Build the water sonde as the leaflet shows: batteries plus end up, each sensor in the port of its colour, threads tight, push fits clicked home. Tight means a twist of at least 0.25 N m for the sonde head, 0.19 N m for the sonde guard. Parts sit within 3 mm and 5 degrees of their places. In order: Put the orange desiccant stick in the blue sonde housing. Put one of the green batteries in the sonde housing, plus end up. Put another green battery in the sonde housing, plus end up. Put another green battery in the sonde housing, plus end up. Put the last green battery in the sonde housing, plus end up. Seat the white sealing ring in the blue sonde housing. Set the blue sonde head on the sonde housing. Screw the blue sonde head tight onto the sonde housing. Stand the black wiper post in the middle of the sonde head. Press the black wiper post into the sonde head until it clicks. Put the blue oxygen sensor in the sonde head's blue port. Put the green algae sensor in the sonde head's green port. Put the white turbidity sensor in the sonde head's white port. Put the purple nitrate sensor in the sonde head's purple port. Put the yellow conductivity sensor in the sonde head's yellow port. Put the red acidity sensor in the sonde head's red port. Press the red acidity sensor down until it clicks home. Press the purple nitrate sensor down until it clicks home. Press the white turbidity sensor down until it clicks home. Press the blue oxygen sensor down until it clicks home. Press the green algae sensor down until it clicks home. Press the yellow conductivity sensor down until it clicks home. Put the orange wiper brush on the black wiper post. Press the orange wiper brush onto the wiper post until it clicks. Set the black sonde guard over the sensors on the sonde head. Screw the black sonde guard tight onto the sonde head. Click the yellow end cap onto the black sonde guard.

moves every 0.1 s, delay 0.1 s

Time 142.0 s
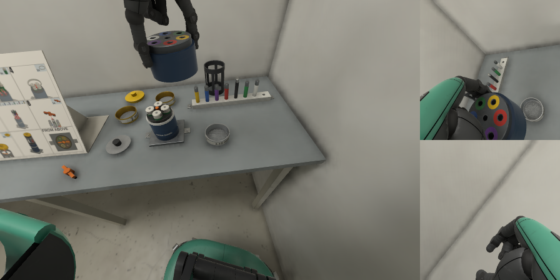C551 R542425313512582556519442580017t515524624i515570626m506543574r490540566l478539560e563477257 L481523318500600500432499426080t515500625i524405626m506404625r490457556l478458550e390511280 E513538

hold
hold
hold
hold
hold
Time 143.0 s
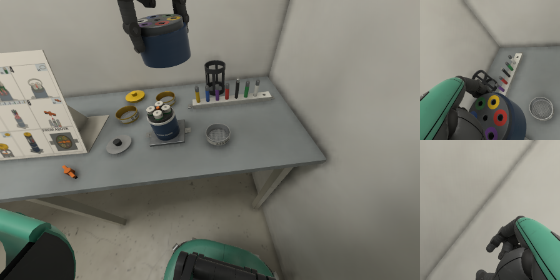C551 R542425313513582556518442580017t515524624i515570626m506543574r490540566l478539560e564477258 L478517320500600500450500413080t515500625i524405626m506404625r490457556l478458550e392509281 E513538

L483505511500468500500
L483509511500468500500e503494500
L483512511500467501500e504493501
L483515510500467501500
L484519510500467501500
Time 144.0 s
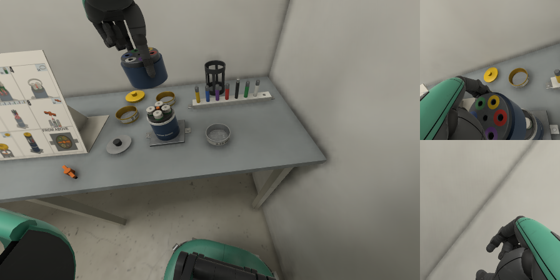C551 R542425313513582556518442580017t515524624i515570626m506543574r490540566l478539560e564477258 L461535332500600500558499419080t515500625i524405626m506404625r490457556l478458550e396503282 E513538

L489546507501479501500e505500505
L493541504501487501500e503502504
L497531501500494500500e502503503
L500517500
hold
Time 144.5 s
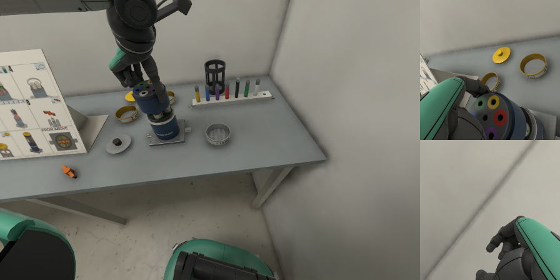C551 R542424313513582556518442580017t515524624i515570626m506543574r490540566l478539560e564477257 L457554334500600500578500437080t515500625i524405626m506404625r490457556l478458550e398503284 E513538

hold
L500498499
hold
hold
Li498510501
L501498500
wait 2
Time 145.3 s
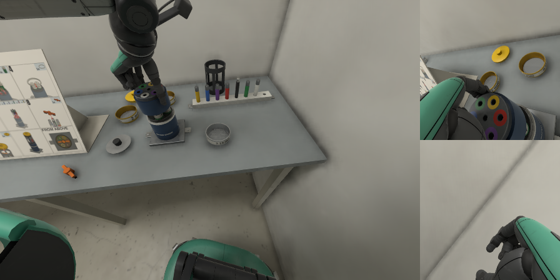C551 R542424313513582556518442580017t515524624i515570626m506543574r490540566l478539560e564477257 L457555334500600500578500437080t515500625i523405626m506405625r490457556l478458550e398503284 E513538

hold
L500499500500498500500
L500500501500494500500
L500500503499491500500
L500501503499490500500
L500502502499491500500
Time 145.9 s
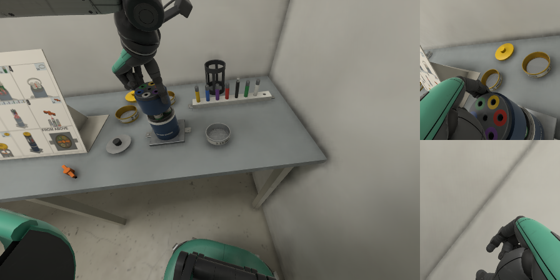C551 R542424313513582556518442580017t515524624i515570626m506543574r490540566l478539560e564477257 L457555335500600499584499445080t515500625i523405626m506405625r490457556l478458550e401503286 E513538

L501504501
L500504500
L500505499
L500505499
L500505500
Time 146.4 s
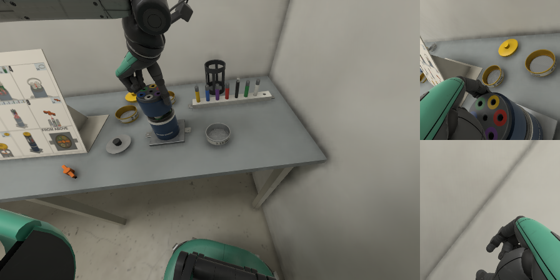C551 R542424313513582556518442580017t515524624i515570626m506543574r490540566l478539560e564477257 L457558335500600499586499449080t515500625i523405626m506405625r490457556l478458550e402503287 E513538

L500505500
L500505500
L500505499
L499505499
L499505499
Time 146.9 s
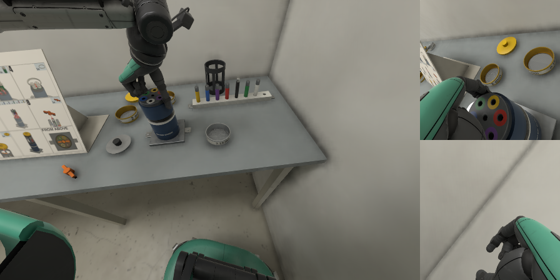C551 R542424313513582556518442580017t515524624i515570626m506543574r490540566l478539560e564477257 L457561335500600499586499449080t515500625i523405626m506405625r490457556l478458550e402504287 E513538

L498504500
L499504500
L499505500
L499504499t499480501
L499499499
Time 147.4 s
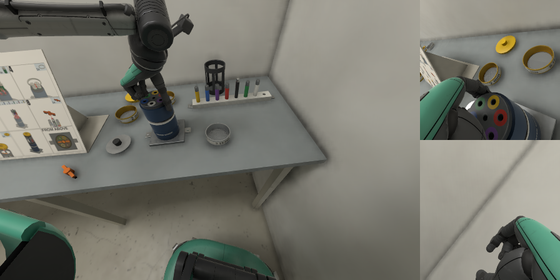C551 R542424313513582556518442580017t515524624i515570626m506543574r490540566l478539560e563477257 L457563336501600499586499449080t516501625i523406626m506405625r490457556l478458550e401505288 E513538

hold
hold
hold
Lt498480500i499509501m501509500
hold
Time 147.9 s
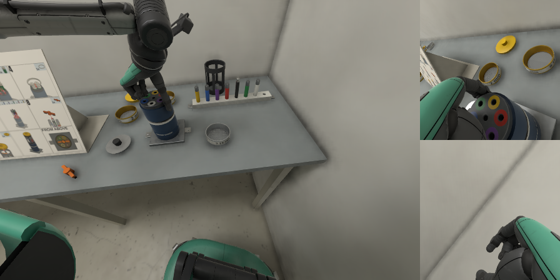C551 R542424313513582556518442580017t515524624i515570626m506543574r490540566l478539560e563477257 L457562335501600499586499449080t516501625i523406626m506405625r490457556l478458550e401505288 E513538

L499500500500504500500
L500500500500512500500
L500501500500524500500
L500501500500535500500
L500501500500544500500e468514474
L500501500499552500500
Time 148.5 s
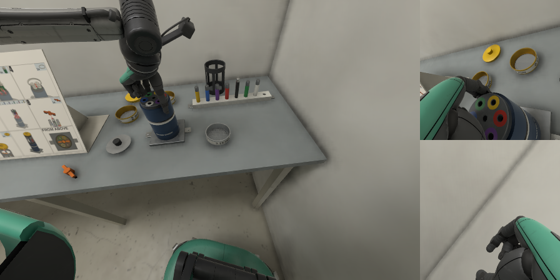C551 R542424313513582556518442580017t515524624i515570626m506543574r490540566l478539560e563477257 L457563336500600499567499426080t514501624i524406626m506405626r490457556l478458550e395508284 E513538

L500501500499556499500
L500501501499557499500
L500501501500557499500
L500501500500558499500
L500501501500555499500
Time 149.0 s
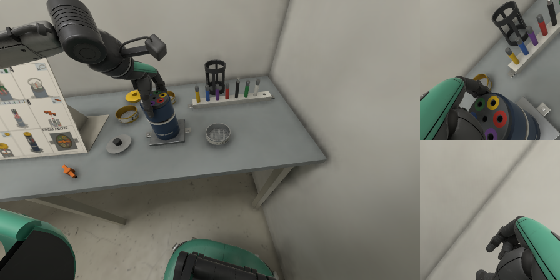C551 R542424313513582556518442580017t515524624i515570626m506543574r490540566l478539560e564477258 L458563336498600498480498402080t514501624i523406626m506406626r490457556l478458550e380521268 E513538

L500501501500551499500
L500501501500541499500
L501501501499530499500e504496505
L501499501499518499500
L501497501t501479501
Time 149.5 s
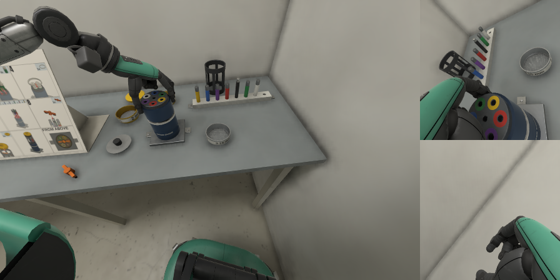C551 R542424313513582556518442580017t515524624i515570626m506543574r490540566l478539560e564477258 L457563335498600500417498445080t514502624i523407626m507406626r490457556l478458550e378525265 E513538

L501496501500502500500
hold
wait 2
L501499501t500490501i500504501m500504500
L501500501500499500500t500501500i500501500m500501500
Li500499500m500499500
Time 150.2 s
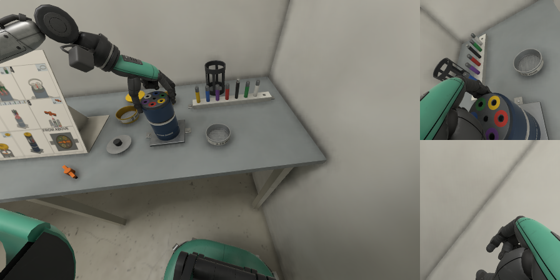C551 R542425313513582556518442580017t515524624i515570626m506543574r490540566l478539560e564477258 L457563335498600500413499451081t516502624i524406626m507406626r490457556l478458550e378524266 E513538

L501498500t500501500i499498500m500498500
L499490499500496499500t500501500i500497500m500497500
L497480498500491499500t500501500i500497500m500497500
L497477498500487499500t500507499i500492499m500491500r500502504l500501503
L500481500500486500500t500507499i500492499m500491500r500501503
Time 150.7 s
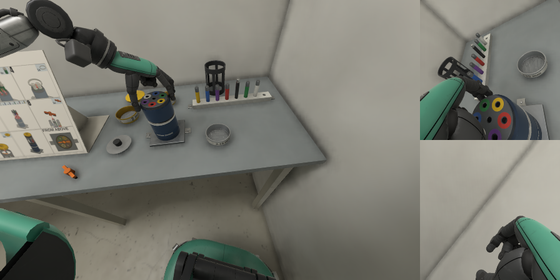C551 R542425313513582556518442580017t515524624i515570626m506543574r490540566l478539560e564477258 L457559335499600500416499445088t515505624i524403626m507403626r490457556l478458550e378524265 E513538

L506489504500484500500r500502507l501502506
L512495509500483500500i500498499r500501504l501501503e507489509
L513499512500483500500r500500504e508487512
L510502512500484500500i500499500r500500502l500500502e508488511
L506506507500490500500r500500502
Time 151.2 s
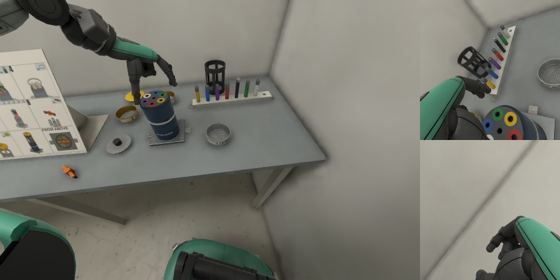C551 R542425313513582556518442580017t515524624i515570626m506543574r490540566l478539560e564477257 L460554338500600500434499425096t515512623i524395624m507394626r490459563l479460556e379520267 E513538

L503509502501496500500r500500502
L501508500r500500502l500500502
Lr500501501
Lr500501501
hold
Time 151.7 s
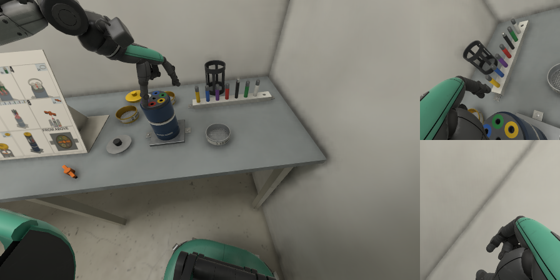C551 R542425313513582556518442580017t515524624i515570626m506543574r490540566l478539560e564477258 L462556340500600500442500419096t515513623i524394624m507394626r490459566l478460559e381519269 E513538

L498502501
L488503509500500500500t500498501
L480503519
L485503530t497497501
L498503535t497496501
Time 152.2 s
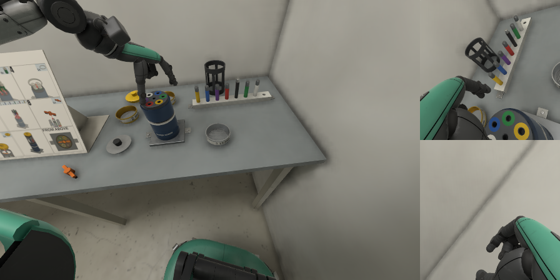C551 R542425313513582556519442580017t515524624i515570626m506543574r490540566l478539560e564477258 L458557344499600499442499419096t517514622i524394624m507394626r490460566l478460559e380519269 E513538

L516503532t497495501
L530502522t497493502e522485525
L537502506e519486519
L536501490t501492503e512489510
L527501474e502495500
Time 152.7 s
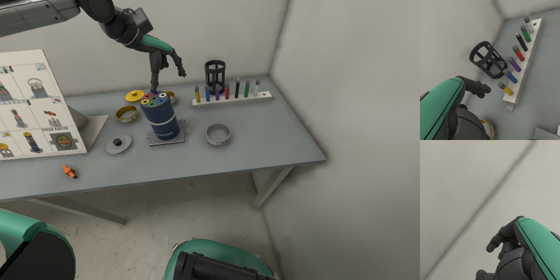C551 R542424313513582556518442580017t515524624i515570626m506543574r490540566l478539560e564477257 L467557355499600499442498419096t511515621i524394624m507394626r490460566l478460559e390513280 E513538

L514502465t505494503e491501490
L496502463t507495502
L482503467t508497501
L469503479
L463503493t507501500
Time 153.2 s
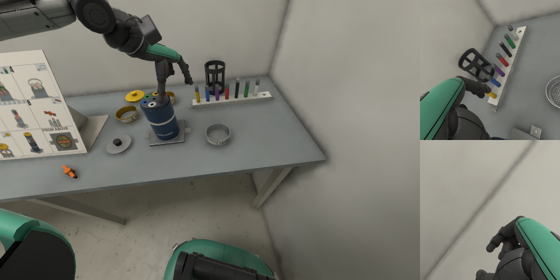C551 R542425313513582556518442580017t515524624i515570626m506543574r490540566l478539560e564477258 L470557341499600500442500419096t512507624i524394624m507394626r490460566l478460559e385514275 E513538

L465504510t506503499
L472505524t503506498
L486504534t499508497
L501503537t497506498e515487520
L519502531t496503499e520482524
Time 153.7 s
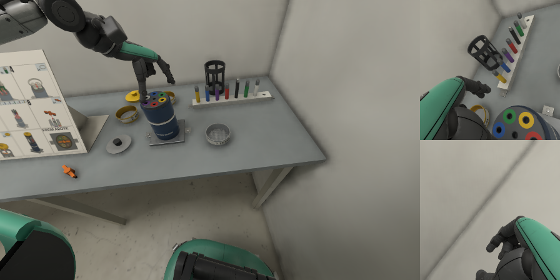C551 R542424313513582556518442580017t515524624i515570626m506543574r490540566l478539560e564477258 L457557347499600499442499418096t521513622i524394624m507394626r490460566l478460559e381519271 E513538

L531501521t496499500e522483524
L537501503t496498501e518487518
L535500488t497497501e511492510
L525499473e500497499
L512501464e491502490
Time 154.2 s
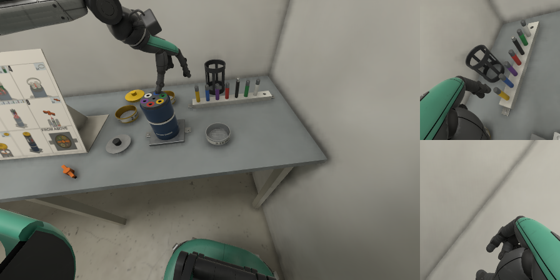C551 R542424313513582556518442580017t515524624i515570626m506543574r490540566l478539560e563477257 L471557353499600499442499419096t513518619i524394624m507394626r490460566l478460559e391511280 E513538

L494500463e480509479
L479501468t503500501e476517474
L467502482e476521472
L462502496t502501500
L464503513t502501499
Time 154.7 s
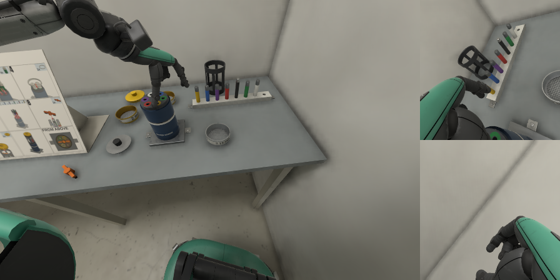C551 R542424313513582556518442580017t515524624i515570626m506543574r490540566l478539560e563477257 L467557339499600500442500419096t514515621i524394624m507394626r490460566l478460559e382516271 E513538

L472502527
L489501536
L506500537t499497501
L522501530t499497502
L532501518t498498502e522481523
